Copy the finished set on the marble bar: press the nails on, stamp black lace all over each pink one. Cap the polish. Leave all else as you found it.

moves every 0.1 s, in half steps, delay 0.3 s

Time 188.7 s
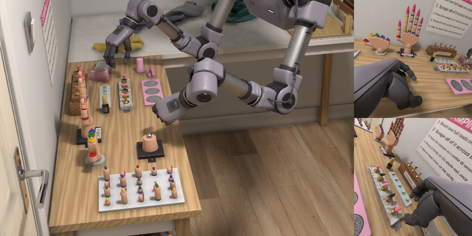C528 R433714759493600495426492433039t515520624i523574625m505574625r489540566l473537559e513719800 L480719670492568573596484525025t515481625i523426625m505457574r489460566l473462559e573715680

R487496392502484499500t500503500i500498500m500498500r500500501l500500501 L401512548500498500500
R488496391501484497500t500501500m500499500 L400512551499496498500
R487496392501484497500t500502500 L397512550
R485494393502484499500t500505499i500496499m500497499r500500498l500500498 L396510548498496501500
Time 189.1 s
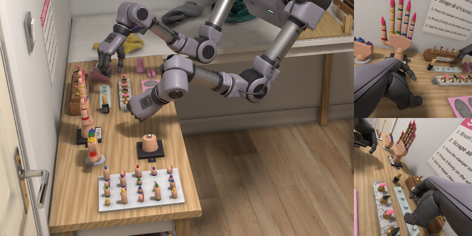C528 R430713736496600497434495425037t515521624i523573625m505573625r489540566l473537560e511710778 L458721680491568573595484526025t515481625i523426625m505457574r489460566l473462559e552710693

R486494400500484500500t500501500i500499500m500499500r500499500l500501500 L407510542
R492496422499488498500t500499500r500500501l500500501 L428510535
R493498448499492498500i500502501m500501501l500500501 L449508524
R498500476 L475504509499496503500
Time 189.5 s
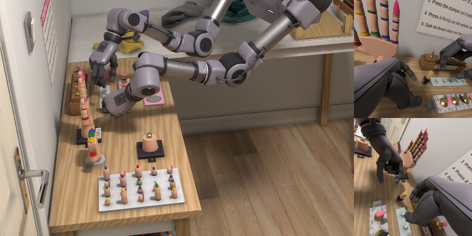C528 R428712713498600498444497417030t515525624i523570625m505570624r489540565l473538559e508699764 L436723691491568572595484527025t515481625i523426625m505457574r489460566l473462559e537698700

hold
L501502497
hold
hold
